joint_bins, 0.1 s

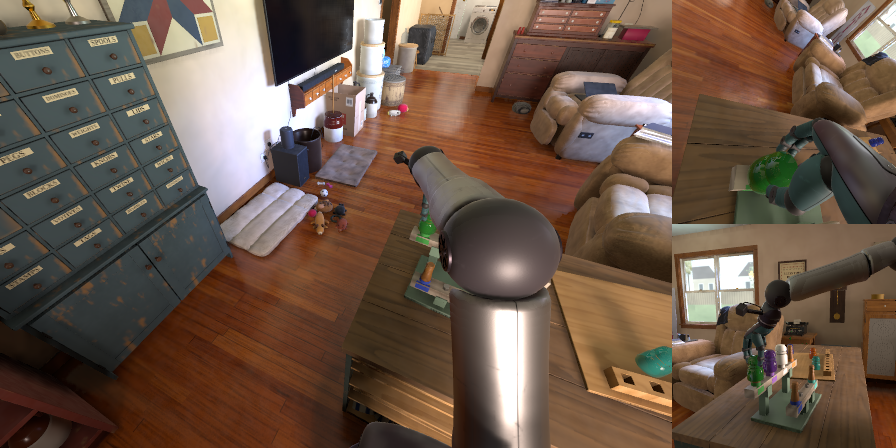R joints -33 37 -16 71 -24 52 64, 660 170 229, -1 1 -100, 86 -51 -1, 41, tips 15 18 124, 24 73 125, 6 73 125, -10 43 56, -22 42 51. Torso joints 625. Base. Camera 17 188 735, 66 30 -69, 41 -91 0

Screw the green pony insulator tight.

129 141 123 106 135 157 150 70 126 118 131 129 133 129 128 133 130 128 128 128 128 128 128 128 128 128 128
